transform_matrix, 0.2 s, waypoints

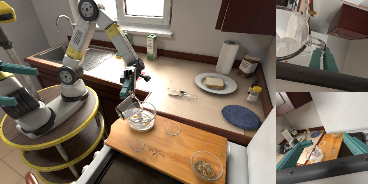R 388 -211 435, 85 48 -22, 46 -88 -15, 110. L 561 23 290, 30 -95 3, 2 4 100, 9. Camera 847 -365 660, -39 70 -60, 89 46 -4
right matrix: 0.267 0.460 0.847 0.388 -0.025 -0.875 0.483 -0.211 0.963 -0.150 -0.222 0.435; gripper: 0.110
left matrix: 0.955 0.021 0.297 0.561 0.296 0.039 -0.954 0.023 -0.032 0.999 0.031 0.290; gripper: 0.009

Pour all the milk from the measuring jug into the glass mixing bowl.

right matrix: 0.266 0.460 0.847 0.388 -0.025 -0.875 0.483 -0.211 0.964 -0.150 -0.222 0.435
left matrix: 0.952 0.059 0.300 0.568 0.292 0.122 -0.949 0.037 -0.093 0.991 0.099 0.296; gripper: 0.000
